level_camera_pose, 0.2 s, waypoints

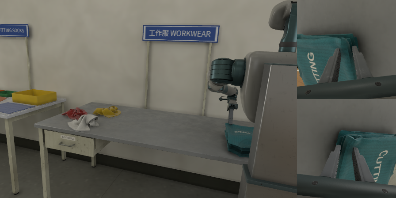R 847 487 1401, -16 85 -51, -24 -53 -81, 29. L 644 487 1462, -15 85 -51, 24 53 81, 29. Base. Camera 1375, 1 22 98, 100 -5 0
R712622600484585449476447419029 L661622615485585449524553581029 B500500500

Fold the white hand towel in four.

R713619604487590459474457414032 L662619620488590459526543587033
